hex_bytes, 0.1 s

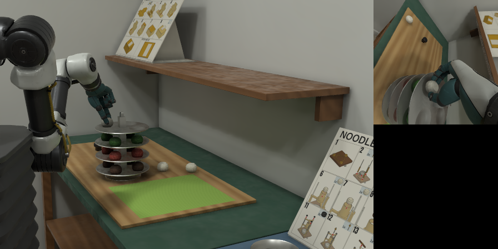R -264 336 1586, 39 92 5, -12 0 99, 26, tips 14 25 125, 23 67 125, 6 66 125, -10 42 58, -21 41 53. Base. Camera 540, 0 22 98, 100 -1 0

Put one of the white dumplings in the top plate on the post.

800800800800800800E17800800800800800800800800800800800800800800800800800800
